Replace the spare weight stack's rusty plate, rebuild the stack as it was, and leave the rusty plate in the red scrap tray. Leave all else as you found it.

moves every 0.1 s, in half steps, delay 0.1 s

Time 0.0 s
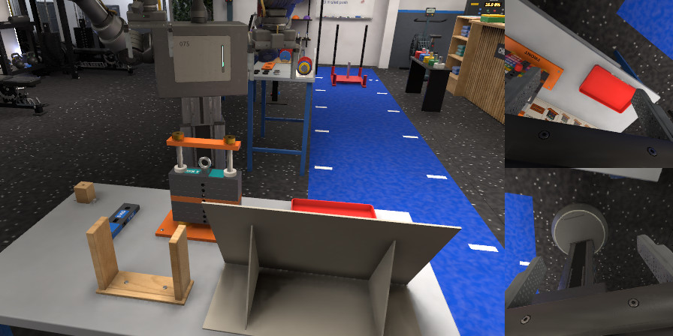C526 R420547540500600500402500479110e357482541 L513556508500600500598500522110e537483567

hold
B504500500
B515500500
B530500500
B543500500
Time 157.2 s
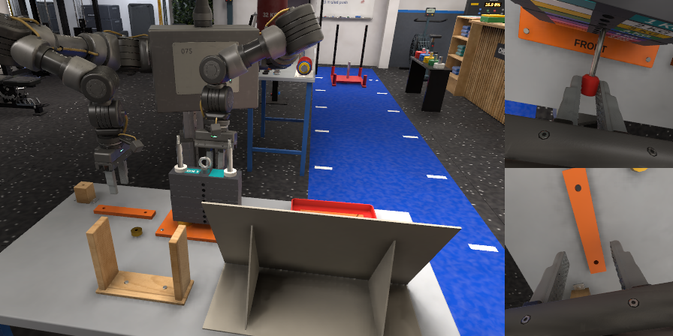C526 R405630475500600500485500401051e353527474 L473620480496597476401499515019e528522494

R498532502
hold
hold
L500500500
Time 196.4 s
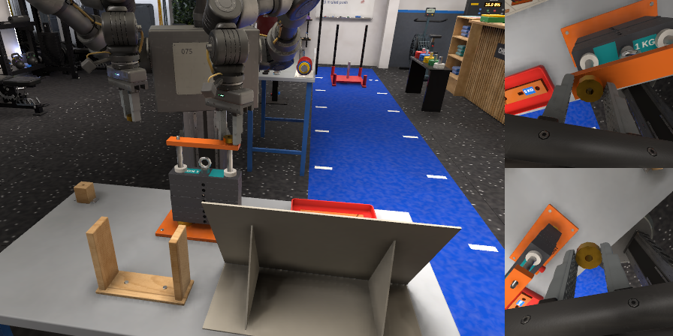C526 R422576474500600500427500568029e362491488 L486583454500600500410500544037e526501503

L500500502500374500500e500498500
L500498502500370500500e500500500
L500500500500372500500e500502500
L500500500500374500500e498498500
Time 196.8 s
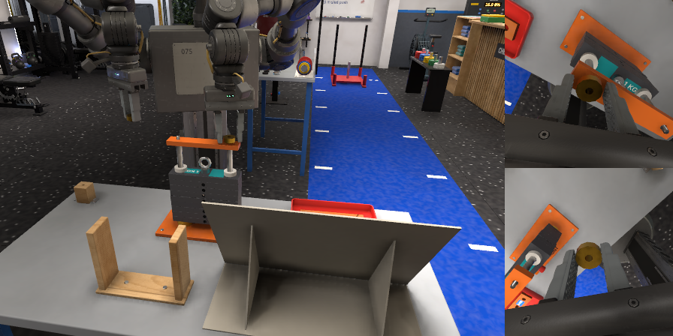C526 R421576475500600500427500568029e362491488 L486583455500600500409500459037e526501503

L500500500500372500500e500498500
L500500502500372500500e500502498
L500500502500372500500e500500500
L500500500500372500500e498500500
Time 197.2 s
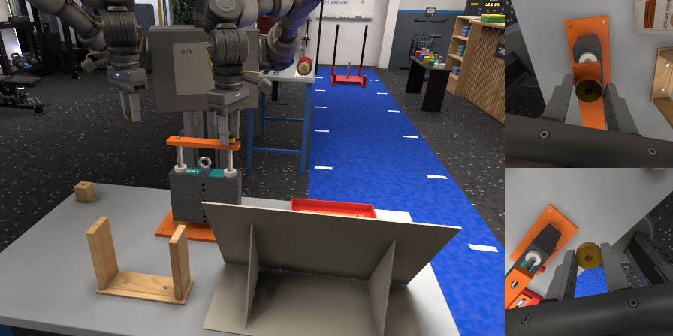C526 R422576474500600500427500568029e362491488 L486583455500600500474500403037e526501502

L500498500500372500500e500500500
L500500500500372500500e500500500
L500500500500372500500e500498502
L500500500500372500500e500498502
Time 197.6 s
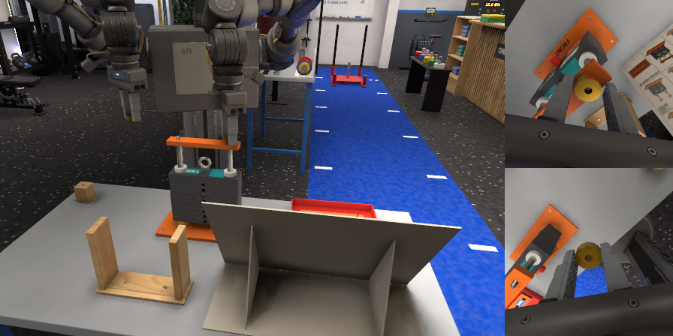C526 R422576474500600500427500568029e362491488 L486583455500600500559500419037e526501502

L500500500500374500500e502500502
L502498500500372500500
L502500502500380500500e504508496
L500500500500420500500
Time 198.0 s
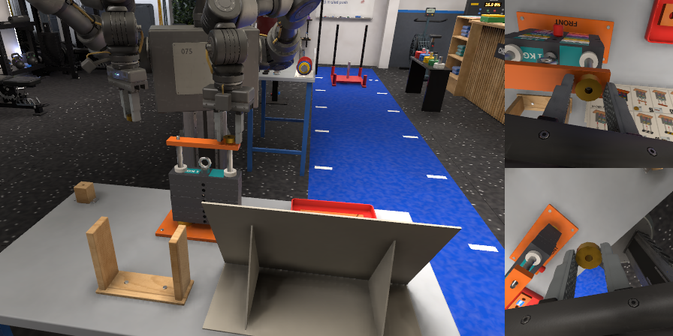C526 R421576475500600500427500568029e362491488 L486583455500600500600500492037e526502502

L500500500
hold
hold
L500500502500546502463e499486508
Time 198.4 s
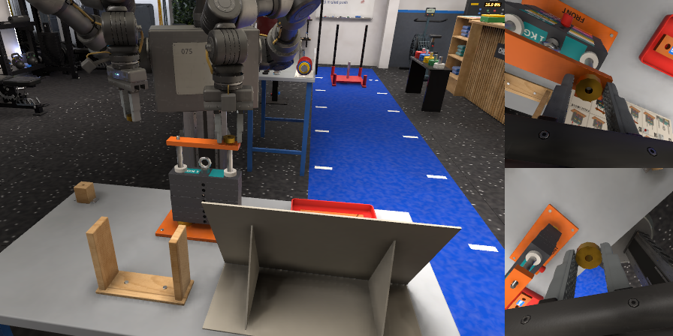C526 R421576474500600500427500568029e362491488 L486583455501600500600499507037e526502502

L502500500500592500500
L502498500500616500500
L502498502500618500500
L502498500500618500500e486472517
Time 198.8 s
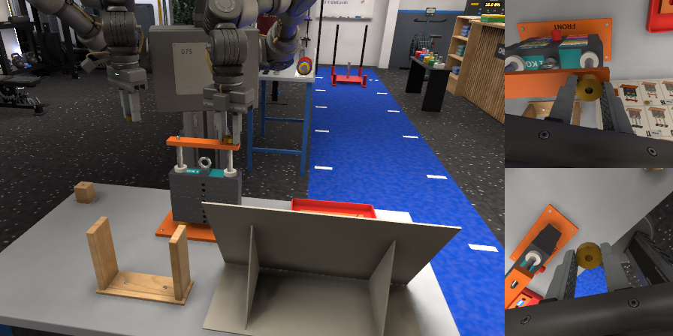C526 R421576474500600500427500568029e362491488 L486583455500600500581500441029e524498504

L502498500500620500500
L502498500500618500500
L502498500500618500500
L502498500500618500500
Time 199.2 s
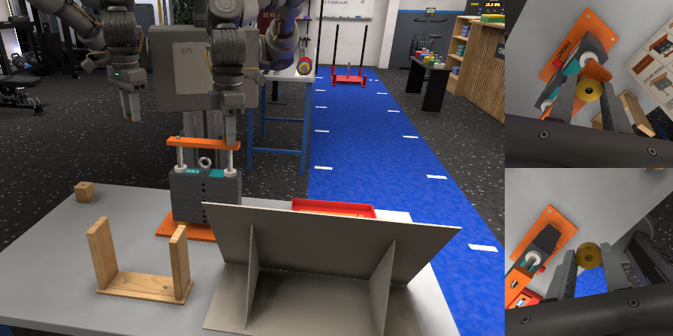C526 R421576475500600500427500568029e362491488 L486583455500600500511500401029e521494507

L502498500500618500500e495494506
L502498500498618500500e500500500
L502498500498618500500e500500500
L502498498498618500500e500500500
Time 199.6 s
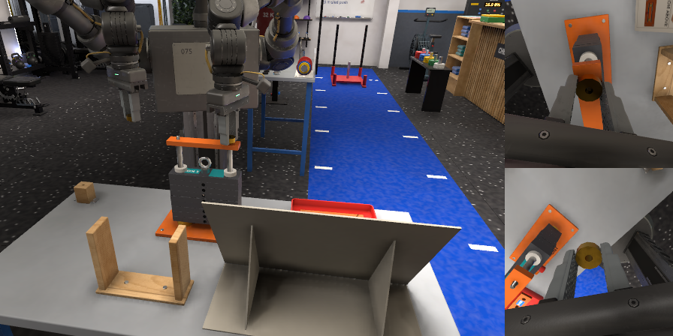C526 R421576474500600500427500568029e362491488 L486583455500600500435500424029e521493508

L502498498498620500500e500502498
L502498498498620500500e502502498
L502498498500620500500e502500500
L502498498500618500500e500498502
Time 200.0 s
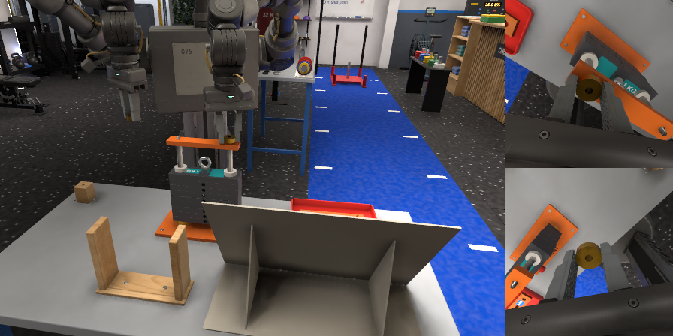C526 R421576475500600500427500568029e362491488 L486583455500600501400500496029e521493508

L502498498500620500500e500498502
L500498498500618500500e502498502
L500498498500618500500e502500500
L500498498500618500500e500498502
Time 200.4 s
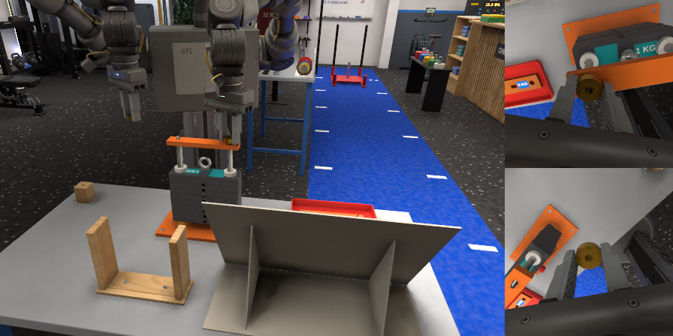C526 R422576475500600500427500568029e362491488 L486583455500600500429500571029e521493508

L500498498500618500500e500498502
L500498500500622500500e502498502
L500500500500460500500e500500500
hold
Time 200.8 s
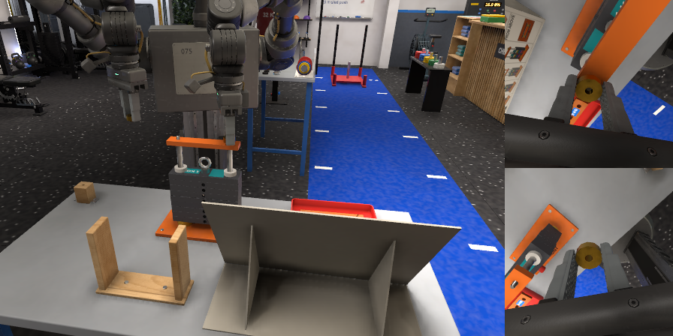C526 R421576474500600500427500568029e362491488 L486583455500600500477500597029e520493508

hold
hold
hold
L500500500500514500500
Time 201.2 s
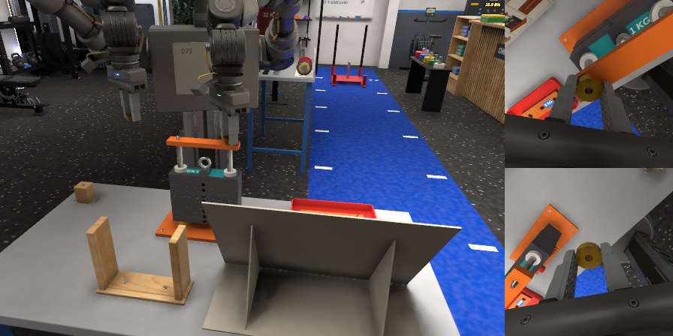C526 R421576475500600500427500568029e362491488 L486583455500600500446500584029e520493508

L500500500500526500500
L500500500500534500500e500500500
L500500500500534500500
L500500500500534500500
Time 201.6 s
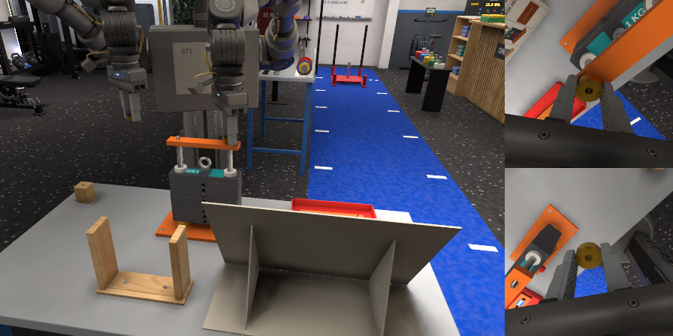C526 R422576474500600500427500568029e362491488 L486583455500600500464500593029e520493508

L500500500500534500500e500500500
L500500500500534500500
L500500500500534500500e507508495
L502500500500524500500
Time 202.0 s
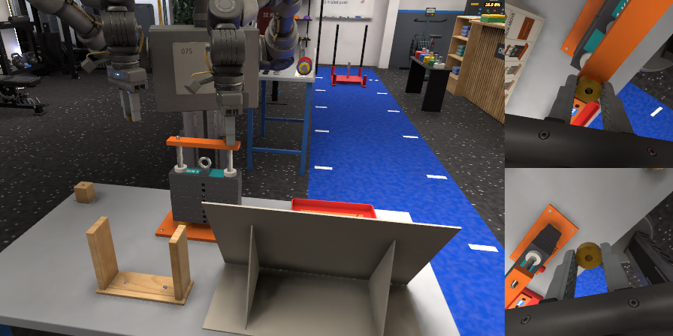C526 R421576475500600500427500568029e362491488 L486583455501600500484500599029e520493508

hold
hold
hold
L500500500500502500514
L500498500
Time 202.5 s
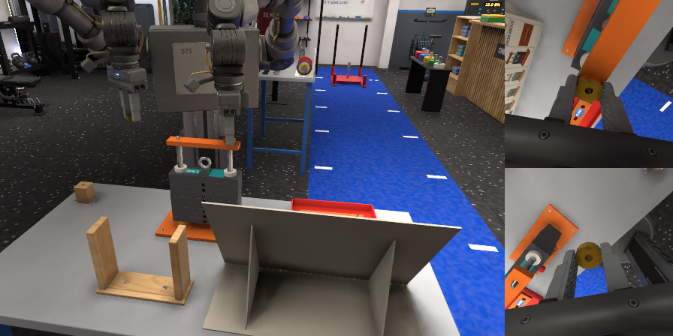C526 R421576475500600500427500568029e362491488 L486583455500600500488500599029e521493507

hold
L500490502
L502464502
R504496498500496500500 L506434503
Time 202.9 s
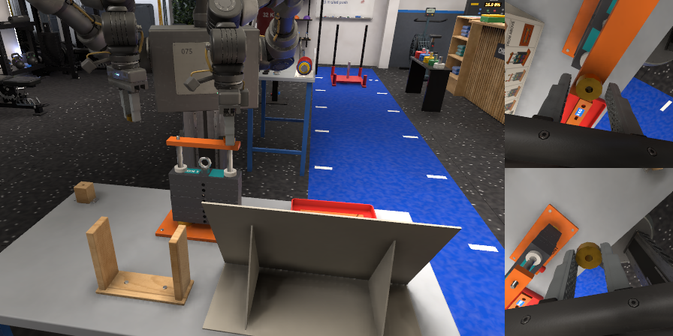C526 R422576474500600500427500568029e362491488 L486580455500600500489500599043e521492508

R530486487500478500500 L527412511
R561474473500458500500 L552412520
R591464460500440500500 L585438530
R608462454500428500500 L609474536
